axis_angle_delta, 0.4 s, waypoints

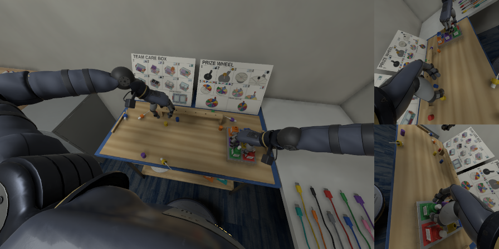R 453 -88 97, 0 0 -100, 37 93 0, 29, tips 14 25 124, 24 69 125, 6 69 125, -10 40 66, -22 39 59. L 430 279 193, 0 0 -100, -58 82 0, 33, tips 15 -23 124, 24 -71 125, 7 -71 125, -10 -40 66, -21 -39 60. Base. Head 23 53. Camera 119 29 625, 56 24 -79, 39 -92 0

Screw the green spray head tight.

right position: 0.2 0.0 0.0; rotation: -0.01 -0.01 1.00 13.9; thumb: 0.0 0.0 0.0; middle: 0.0 -0.1 0.0; ring: 0.0 0.0 0.0; little: 0.0 0.0 0.0
left position: 0.0 0.0 0.0; gripper: 3.4; thumb: 0.0 0.0 0.0; middle: 0.0 0.0 0.0; ring: -0.1 0.0 0.0; little: 0.0 0.0 0.0
